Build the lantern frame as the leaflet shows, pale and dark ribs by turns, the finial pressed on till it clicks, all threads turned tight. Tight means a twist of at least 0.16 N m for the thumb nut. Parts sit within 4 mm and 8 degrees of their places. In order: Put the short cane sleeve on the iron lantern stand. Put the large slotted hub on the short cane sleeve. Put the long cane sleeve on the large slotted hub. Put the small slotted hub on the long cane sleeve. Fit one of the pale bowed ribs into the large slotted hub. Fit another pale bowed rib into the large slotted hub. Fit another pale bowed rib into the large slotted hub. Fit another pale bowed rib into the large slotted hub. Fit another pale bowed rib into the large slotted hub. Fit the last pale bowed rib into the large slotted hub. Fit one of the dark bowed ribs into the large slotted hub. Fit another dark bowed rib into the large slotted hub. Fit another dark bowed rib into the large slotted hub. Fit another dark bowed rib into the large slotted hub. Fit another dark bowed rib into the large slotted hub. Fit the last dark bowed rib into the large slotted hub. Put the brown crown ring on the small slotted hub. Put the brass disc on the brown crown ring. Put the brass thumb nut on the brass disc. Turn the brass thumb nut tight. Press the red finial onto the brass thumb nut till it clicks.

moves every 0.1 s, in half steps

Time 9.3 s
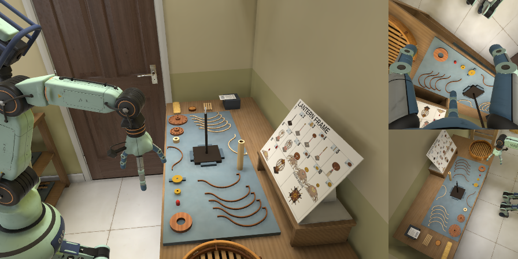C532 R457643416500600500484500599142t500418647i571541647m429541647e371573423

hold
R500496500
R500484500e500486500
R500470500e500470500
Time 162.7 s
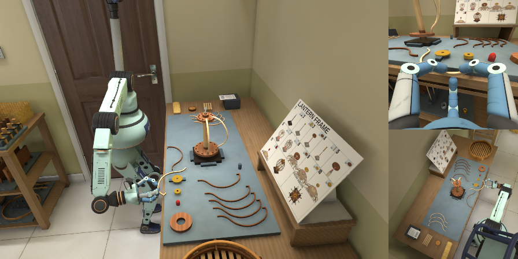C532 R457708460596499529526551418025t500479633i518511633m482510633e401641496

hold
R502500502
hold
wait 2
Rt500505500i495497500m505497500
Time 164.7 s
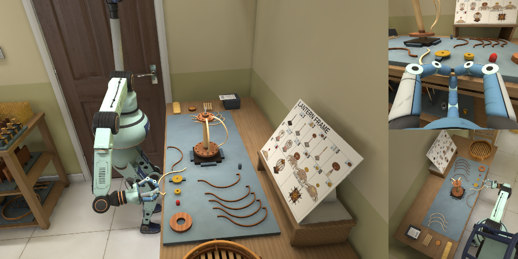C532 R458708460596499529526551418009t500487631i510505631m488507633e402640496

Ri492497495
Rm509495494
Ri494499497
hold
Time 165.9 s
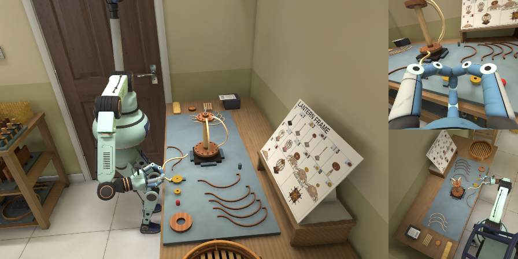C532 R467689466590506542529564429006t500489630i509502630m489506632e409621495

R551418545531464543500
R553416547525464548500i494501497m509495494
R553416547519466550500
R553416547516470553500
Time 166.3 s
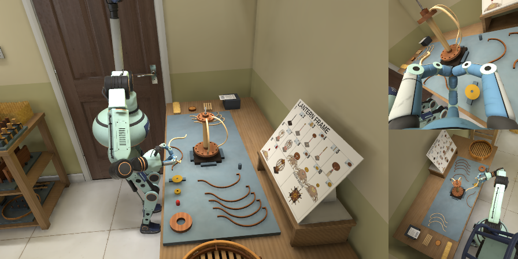C532 R476674475574524563519582446006t500489630i509502630m489506632e421601500

R553416549510474555500
R553414549502476556500
R553414549496480557500
R553416549492486557500
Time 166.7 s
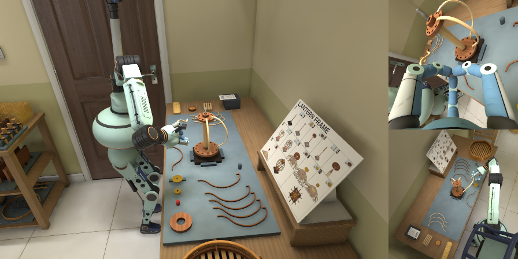C532 R488654487543551574488585448006t500489630i509502630m489506632e433583512

R554416551488490556500
R554416551481494552500i493502497m508494494
R554414553475496551500
R554414553471502547500
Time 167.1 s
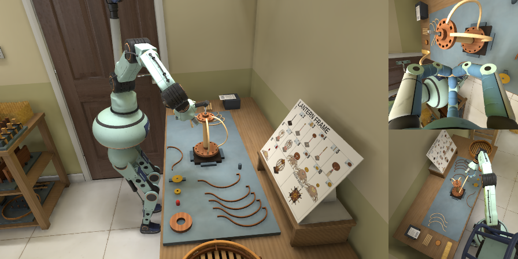C532 R499636498515574565460565435006t500489630i508502630m488506632e443570527

R554416553466506544500
R552418553464510538500
R552418553461514532500
R550418553461520526500i495499497m509496494
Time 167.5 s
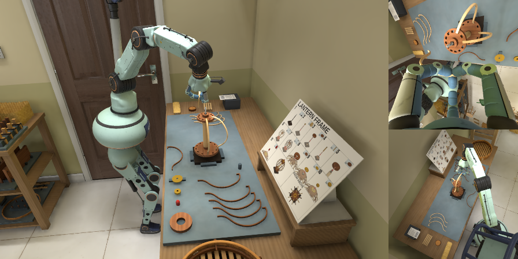C532 R510619509497591541440531426006t500489630i508503630m488506632e449560543

R550420555458524523500
R552434555456528523500
R554456553456534523500
R551494549456538523500
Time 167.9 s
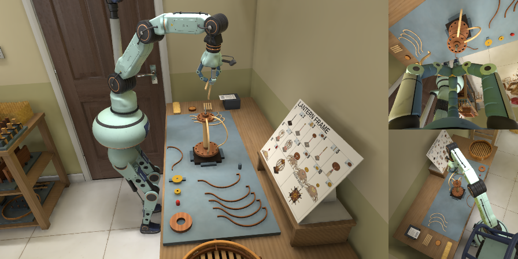C532 R520606520487599511422497438006t500489630i508502630m488506632e454556557

R545530544460540524500
R538564538463540528500
R534588533463536530500
R529600529461534528500
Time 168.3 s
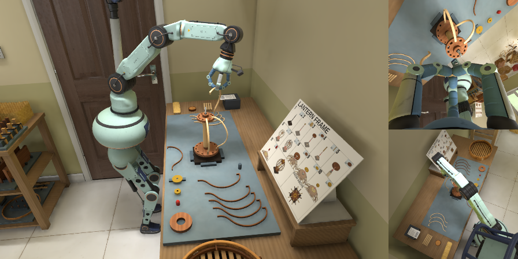C532 R528622527467594489412465467006t500489630i508502630m488506632e465563565

R527600525460530522500
R525600526458526519500
R525592524457524515500
R520570518465516510500
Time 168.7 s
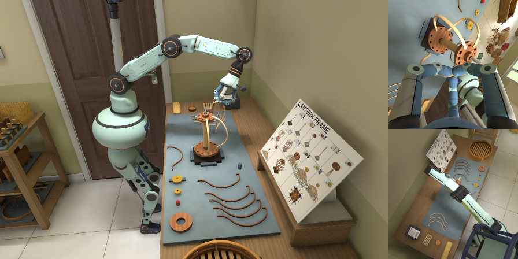C532 R532642532451582470414448498006t500489630i508502630m488506632e478577570

R511548511476510505500i494501497m508494495
R505526506488506501500
R502512504494502501500
hold
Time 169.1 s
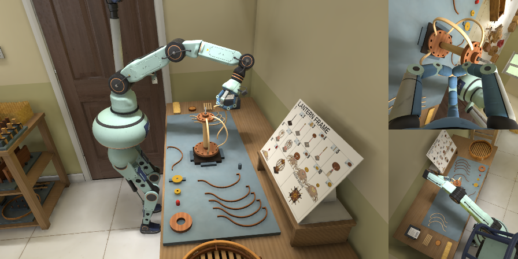C532 R534646533449578464415447506006t500489630i508502630m488506632e481582573

hold
hold
R489508493498498498500
R479516488496496498500
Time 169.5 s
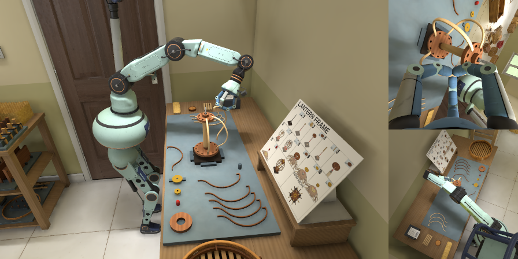C532 R532648532450578463415448506006t500489630i508502630m488506632e481581573

R479518488
R485520492498498500500
R493514495498498500500
R498506498
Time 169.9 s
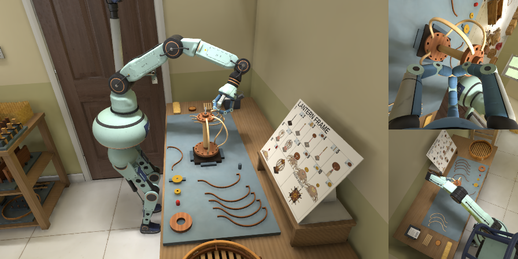C532 R529651531450577461415448505006t500489630i508502630m488506632e479578573

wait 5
R500500502
hold
hold
R500502500
